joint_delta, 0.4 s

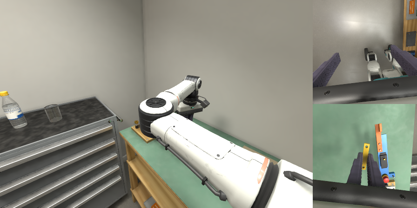R joints 91 -3 87 78 90 93 123, 464 -525 147, 2 0 -100, 30 95 1, 12. L joints 125 39 -99 102 -61 98 -117, 409 163 319, 0 0 -100, 0 -100 0, 128. Torso joints 408. Base. Head -40 25. Camera 141 -59 560, 70 -58 -42, -64 -77 0

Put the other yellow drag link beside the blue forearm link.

R507489503308509498581488 B500500500
